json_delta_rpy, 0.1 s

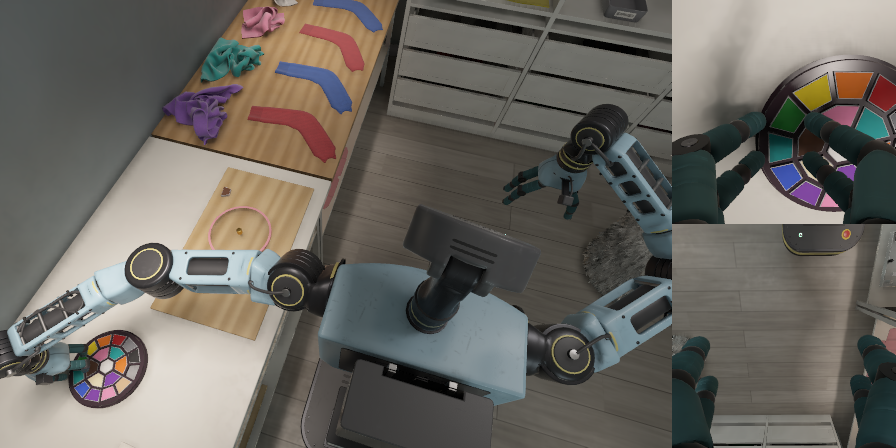R 411 -212 1091, 0 0 -100, 0 100 0, 112, tips 19 -66 131, 19 66 131, -19 66 131, -19 -66 131. L -182 729 830, 7 6 -100, 60 -80 0, 29, tips 19 23 131, 19 -22 131, -19 -24 131, -19 24 131. Base. Camera -174 102 1791, 49 12 -86, 28 -96 2

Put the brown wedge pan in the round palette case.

{"left": {"position": {"x": 17.6, "y": -2.9, "z": 6.5}, "rotation": {"roll": 0.5, "pitch": 0.1, "yaw": -0.7}, "grip": 0.28}}
